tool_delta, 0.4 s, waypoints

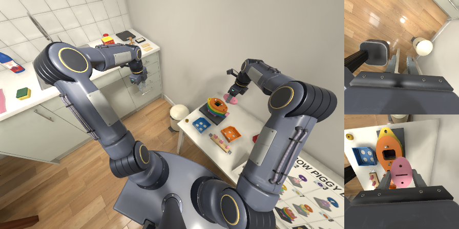R 369 558 469, 0 100 0, 76 0 65, 56. L -190 530 538, 0 100 0, 37 0 93, 29. Base. Camera 749, 0 85 53, 100 0 0

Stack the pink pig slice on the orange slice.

R536480504500500500490 L501500500500500500500 B500500500
